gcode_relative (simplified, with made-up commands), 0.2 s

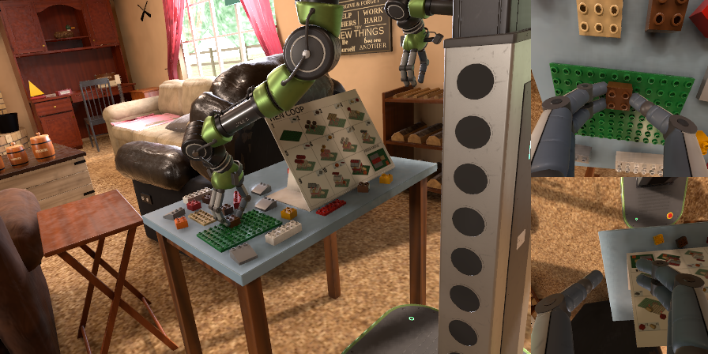R 218 -281 290, 0 0 -100, 0 100 0, 43, tips 0 -31 145, 12 29 147, -12 29 147. L 397 346 29, 2 6 -100, -6 -100 -6, 25, tips 0 20 143, 12 -22 146, -12 -22 146. Base. Camera -417 860 462, 74 -59 -33, -65 -75 -13

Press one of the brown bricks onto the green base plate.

T1 G91 G1 X0.3 Y0.4 Z0.0 A0.0 B0.0 C0.0 S43.4
T2 G91 G1 X0.7 Y0.1 Z0.2 A0.0 B0.0 C0.0 S26.3
T2 M100 (thumb) 0.0 13.6 4.7
T2 M100 (index) 0.0 -13.3 3.4
T2 M100 (middle) 0.0 -13.3 3.4
